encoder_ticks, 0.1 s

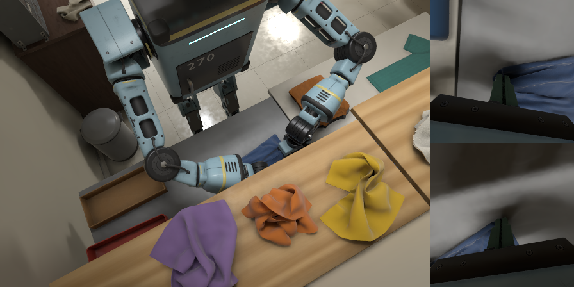R joints 78 13 -100 73 60 -66 70, 500 -50 17, 18 0 -98, 0 -100 0, 2. L joints 73 34 -96 99 56 -71 72, 412 147 23, 9 0 -100, -1 -100 0, 3. Torso joints 498. Base. Camera 610 -234 1045, -35 13 -93, 47 88 -6
2933,2194,914,2880,2727,1300,2845,2,2875,2434,958,3178,2684,1236,2866,3,498,0,0,2048

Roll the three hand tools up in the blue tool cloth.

2946,2209,904,2930,2698,1294,2889,3,2880,2438,961,3188,2684,1229,2869,4,498,0,0,2048
